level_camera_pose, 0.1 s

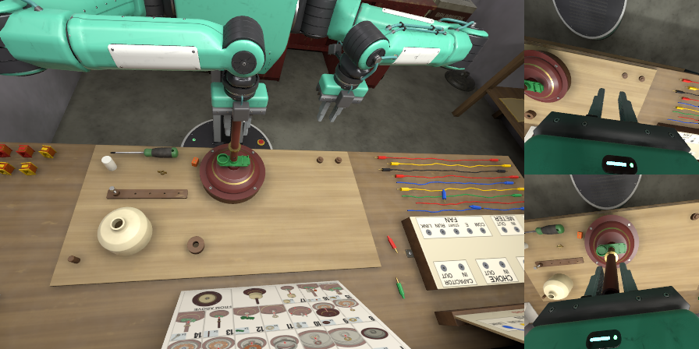R 4 450 381, 0 100 0, 99 0 15, 31. L 254 473 479, -1 100 -1, 100 1 8, 26. Base. Camera 694, 13 86 50, 99 -15 0
R501613345500600500599500515031 L563618370499600499600501508026 B500500500

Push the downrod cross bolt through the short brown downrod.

R501610345
